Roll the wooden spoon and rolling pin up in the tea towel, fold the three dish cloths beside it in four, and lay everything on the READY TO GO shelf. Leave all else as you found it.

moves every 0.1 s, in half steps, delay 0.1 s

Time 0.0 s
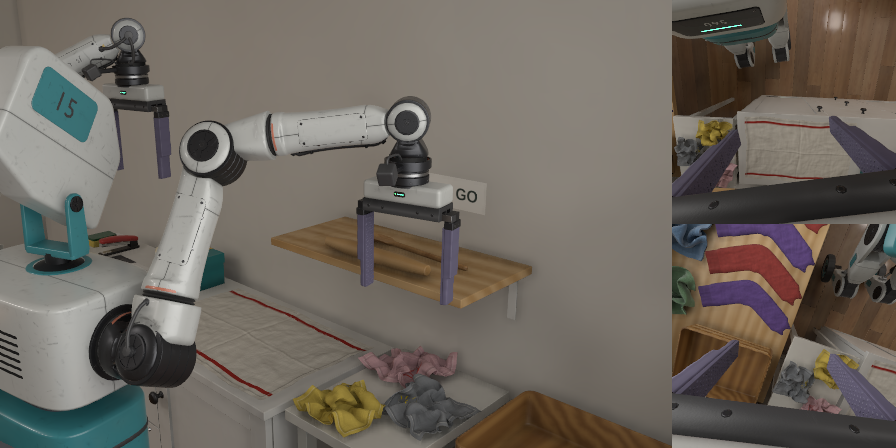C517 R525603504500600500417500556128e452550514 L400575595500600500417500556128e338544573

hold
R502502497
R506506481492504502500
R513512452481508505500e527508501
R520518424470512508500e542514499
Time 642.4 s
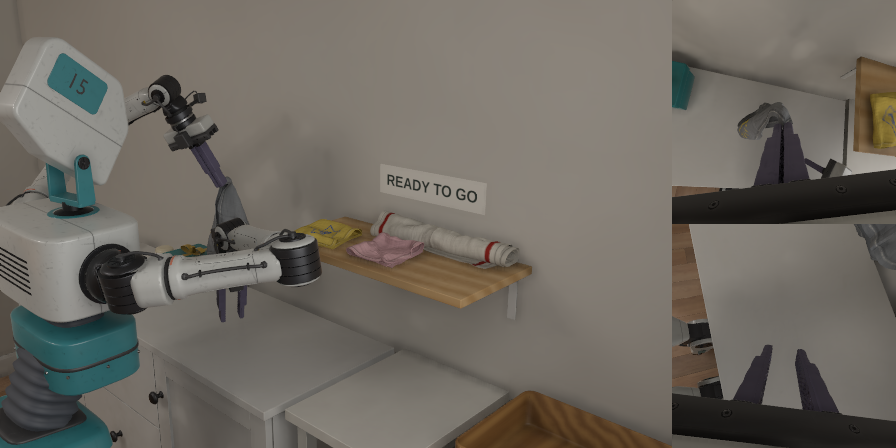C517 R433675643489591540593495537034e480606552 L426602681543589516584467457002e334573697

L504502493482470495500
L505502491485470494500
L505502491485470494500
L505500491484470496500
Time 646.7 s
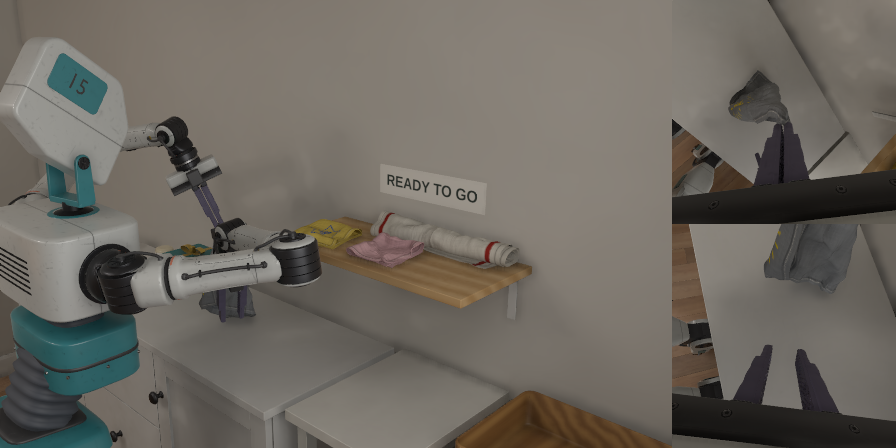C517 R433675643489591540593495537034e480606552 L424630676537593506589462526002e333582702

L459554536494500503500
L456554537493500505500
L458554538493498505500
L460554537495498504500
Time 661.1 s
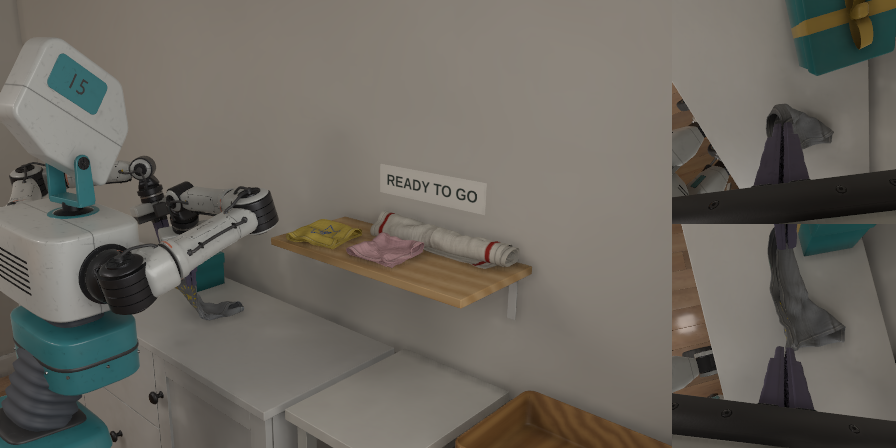C517 R403666680495595530591492540002e455598604 L383662713524597494577485561002e292606708

R529442482500482493500 L503446486502484501500
R527442481501486494500 L504446484503486499500
R527440481501488494500 L504444484503486499500
R526438483502488492500 L503444486503486499500
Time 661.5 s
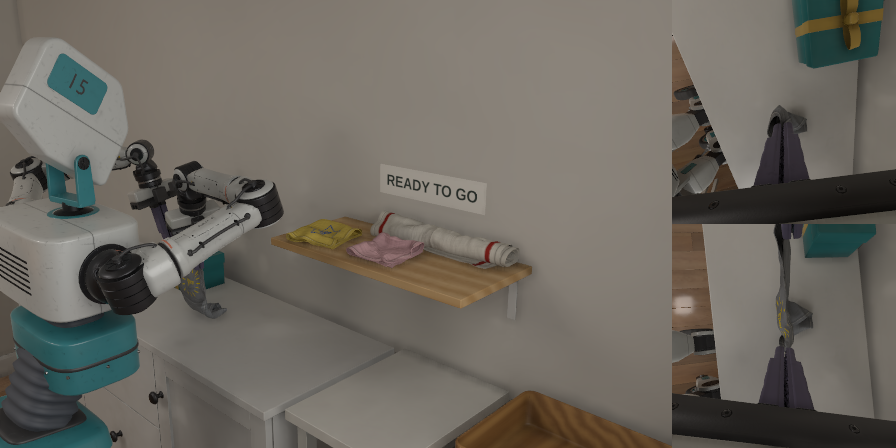C517 R409653675496596529585488552002e459592598 L384650710524597499570483569002e294602707

R526438483502488492500 L502444485503486499500
R526438483501490494500 L503442483503486499500
R525438484503490495500 L503442486503486499500
R525438484502488492500 L503442486503486499500e508468493
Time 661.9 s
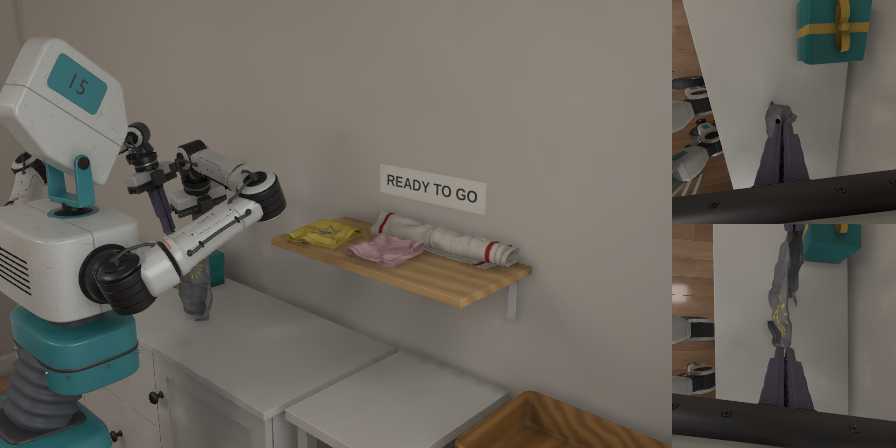C517 R415639672498595531579482558002e461587592 L384637706525597504562481576002e296597707

R521444484502490492500 L501446487503488499500e511468493
R517450487501492494500 L500452488503490499500e508474493
R512462491500494496500 L500466491503492499500
R510474494499496497500 L500478496502494501500
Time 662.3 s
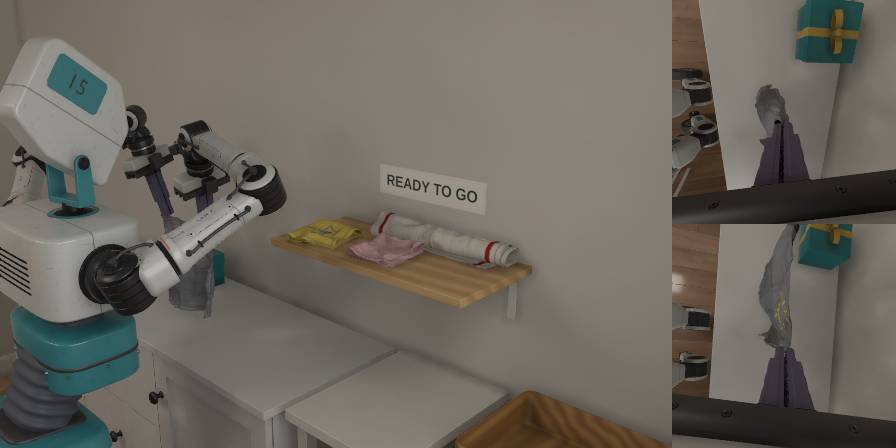C517 R418627669500594533574478564002e461582587 L385626703526596507555479581002e298591706

R506488497 L498488499
hold
hold
hold
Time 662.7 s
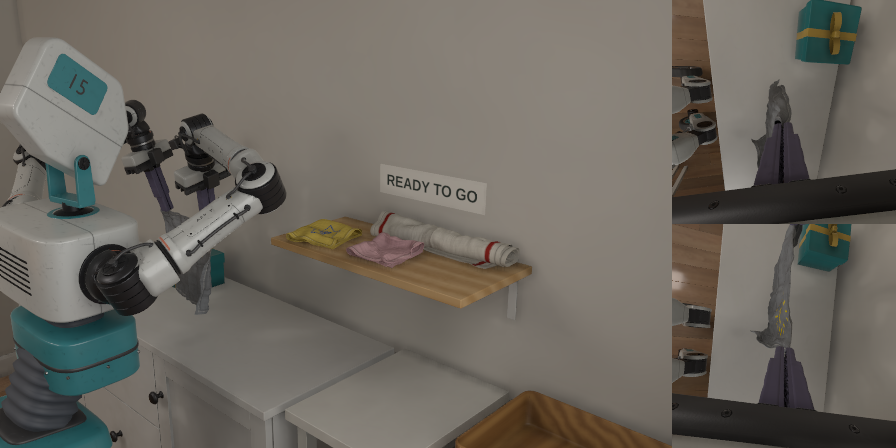C517 R419625668500594533572477565002e461581587 L385624702525596508553479582002e299589705

hold
hold
hold
hold
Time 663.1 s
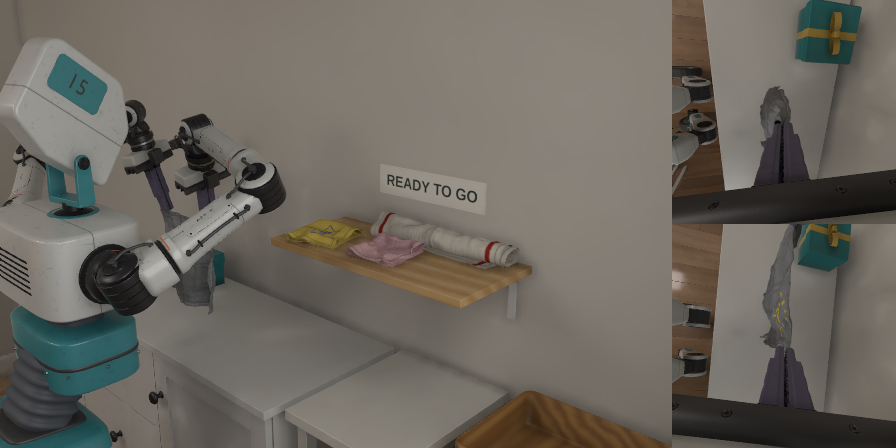C517 R419625668500594533572477565002e461581587 L385624702526596508553479582002e299589705

hold
hold
hold
hold
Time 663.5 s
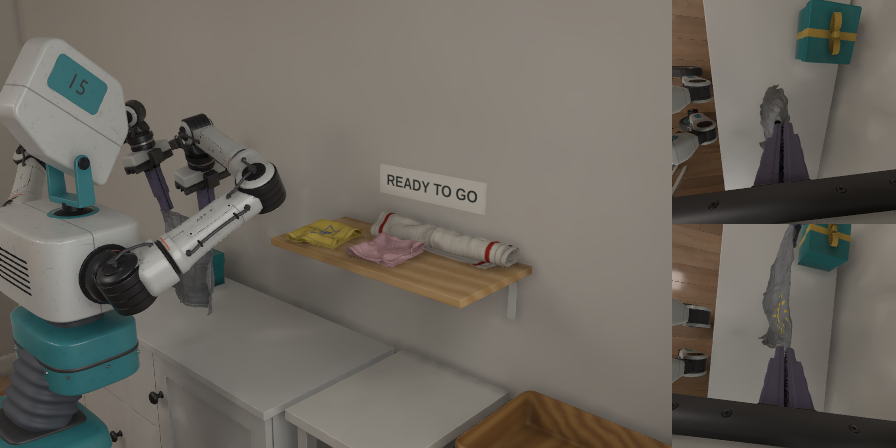C517 R419625668500594533572477565002e461581587 L385624702526596508553479582002e299589705

hold
hold
hold
hold
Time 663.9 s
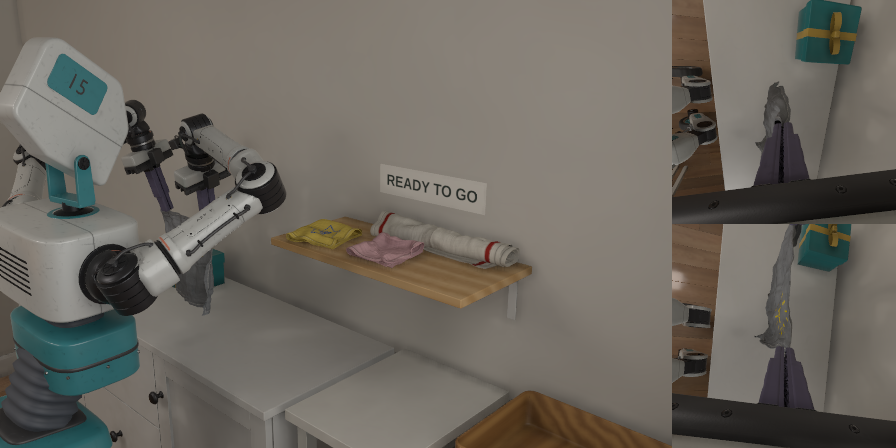C517 R419625668500594533572477565002e461581587 L385624702526596508553479582002e299589705

hold
hold
hold
hold
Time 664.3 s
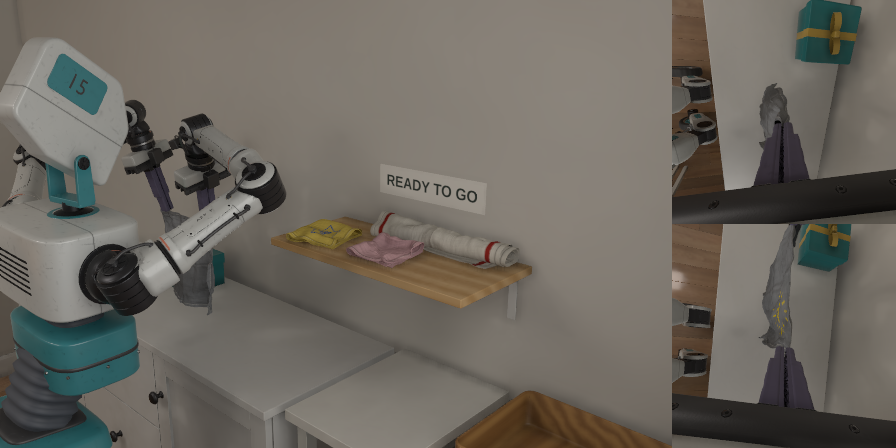C517 R419625668500594533572477565002e461581587 L385624702526596508553479582002e299589705

hold
hold
hold
hold
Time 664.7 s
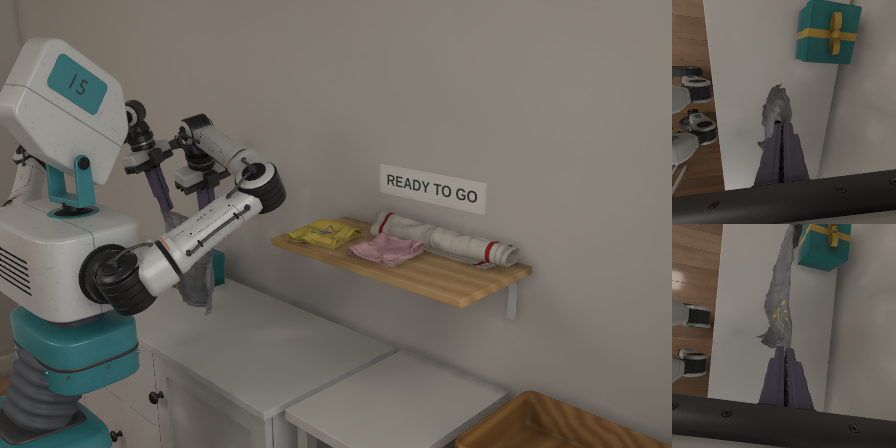C517 R419625668500594533572477565002e461581587 L385624702526596508553479582002e299589705

hold
hold
hold
hold
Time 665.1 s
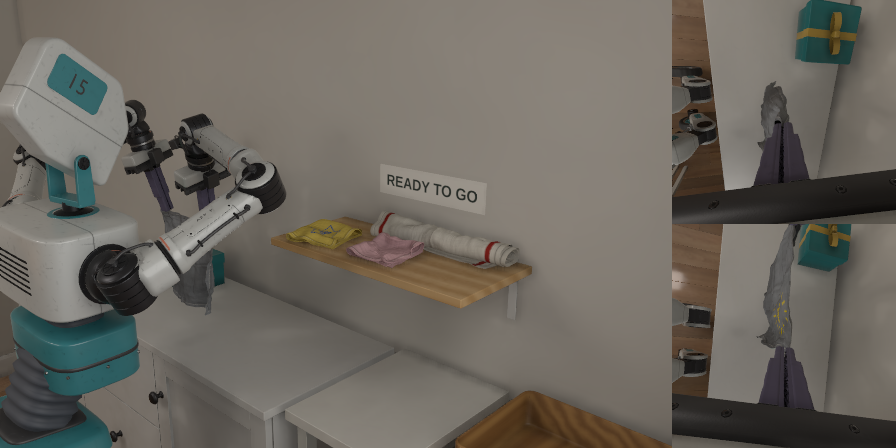C517 R419625668500594533572477565002e461581587 L385624702526596508553479582002e299589705

hold
hold
hold
hold
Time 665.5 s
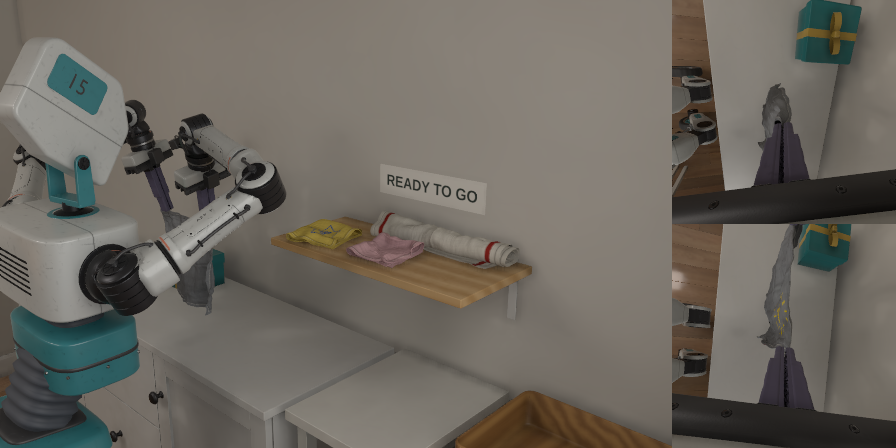C517 R419625668500594533572477565002e461581587 L385624702526596508553479582002e299589705

hold
hold
hold
hold
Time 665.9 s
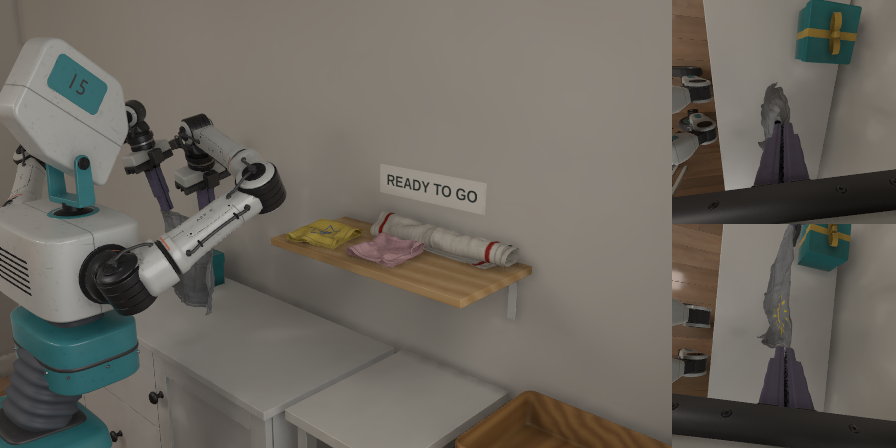C517 R419625668500594533572477565002e461581587 L385624702526596508553479582002e299589705

hold
hold
hold
hold
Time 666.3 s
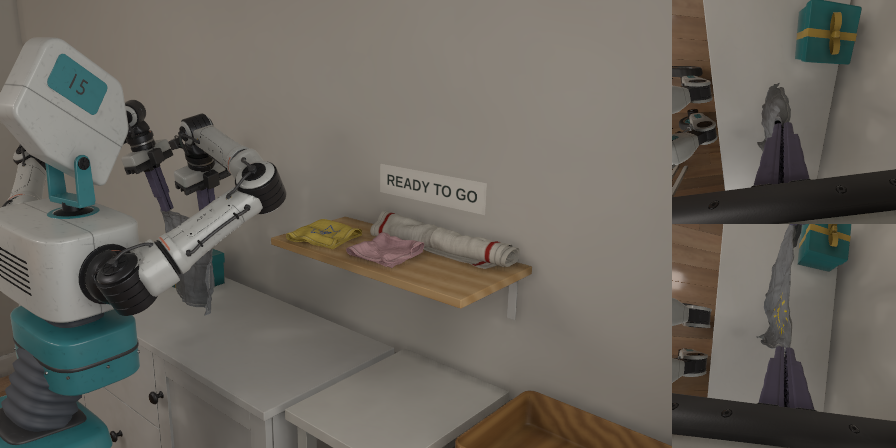C517 R419625668500594533572477565002e461581587 L385624702526596508553479582002e299589705

hold
R494502490 L492502493499504502500
R487502479497500501500 L483502481498506503500
R476500466495500504500e501490489 L475500467499510506500
R466500458492502507500 L467500456498512508500
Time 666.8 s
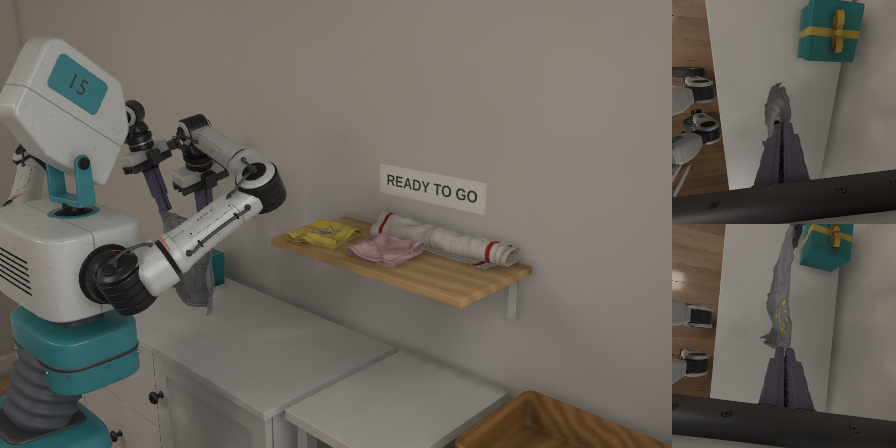C517 R417625666499595533572478565002e461580586 L384624700525597507555480581002e299589705

R456502447491502508500 L456502447497516510500
R449504443491500508500 L450502442496518511500
R446506441489500507500 L447504440494520510500
R444510440489500507500 L444510440494524510500
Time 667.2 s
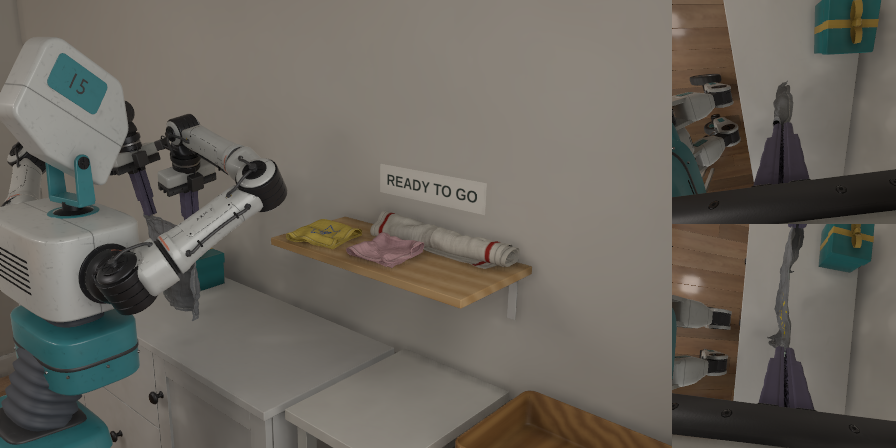C517 R408625656494596528573485566002e462579583 L375623689520598503564485575002e296589704

R441518441491500508500 L441518441495526509500
R442528444491502508500 L443528442495526509500
R453538453492502507500 L453538453495522509500
R466548467493500505500e505510503 L466546467496518507500
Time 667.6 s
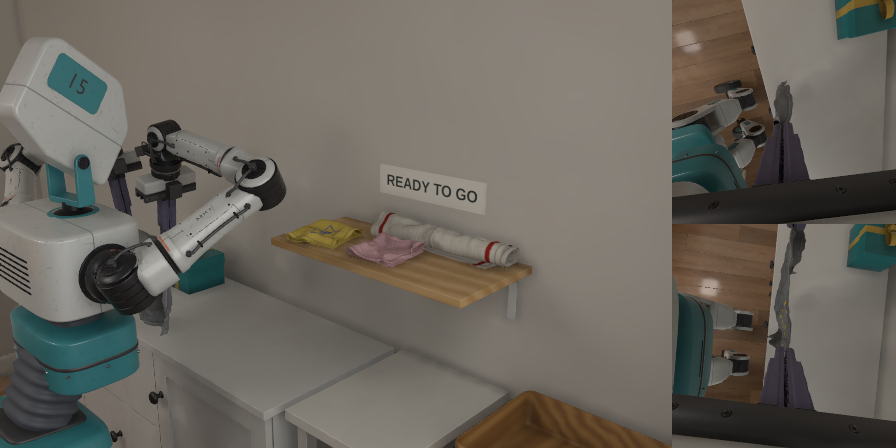C517 R396628644489597522574494567002e461578583 L363627676514599497577491563002e290592703

R479564476494500506500e509518505 L476562477497514505500e477524496
R485576482 L483576486498508503500e474528497
R495578493 L493576496499504502500
R506572506 L503572506500502500500
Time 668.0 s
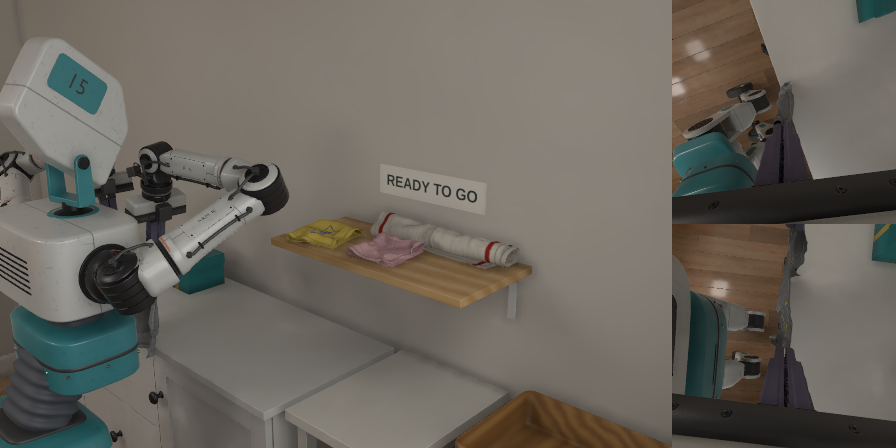C517 R391641638485597519574498567002e463581584 L358640671510599493583495556002e285597703

R526564524501500498500 L523564525501500498500
R540556539503500495500 L539556541504496498500
R548548546503502495500 L547548547505494496500
R548542546506502494500 L546542549506494494500
